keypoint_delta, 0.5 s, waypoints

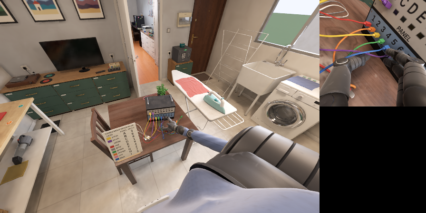R 29 941 738, -63 41 65, 47 -46 75, 39, tips 0 -18 177, 15 45 178, -15 42 178. Base. Camera 1737, 0 69 73, 100 0 0

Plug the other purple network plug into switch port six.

R501500510493506490506493511t500500500i500511500m500518501 B500500500
